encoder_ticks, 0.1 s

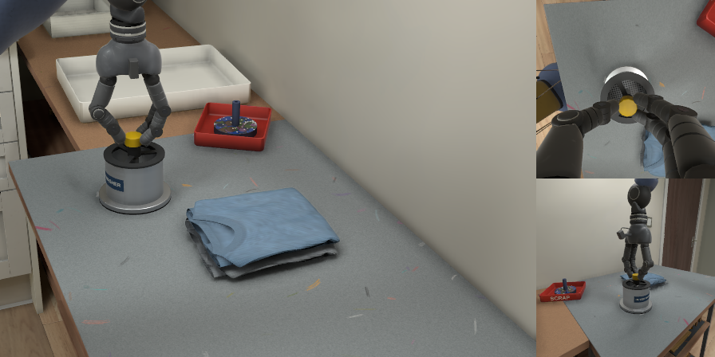R joints 136 28 -130 120 -58 27 -155, 651 -129 133, 0 0 -100, 87 -49 0, 21, tips 0 -21 176, 15 21 178, -15 22 178. Torso joints 514. Camera -199 -1181 776, 67 57 -48, 67 -74 5
3594,2364,574,3415,1393,2355,287,21,0,-21,176,15,21,178,-15,22,178,514

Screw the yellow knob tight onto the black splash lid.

3580,2370,586,3415,1383,2347,413,5,0,5,163,15,-1,169,-15,-1,169,514
